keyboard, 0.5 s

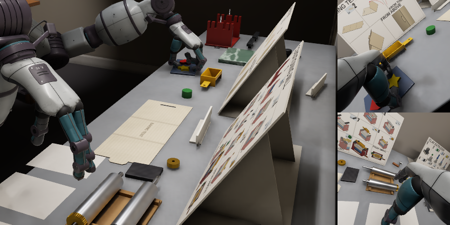R -180 384 650, 0 100 0, 76 0 -65, 119, tips 21 -14 152, 30 130 154, 6 130 155. L 84 494 1440, 0 100 0, -88 0 47, 28, tips 24 -24 133, 25 -91 134, 8 -54 93. Camera 1299, 2 42 91, 100 -4 0

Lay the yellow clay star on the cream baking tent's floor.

L> a1 r2 x8 thumb 0 -6 0 index 1 7 0
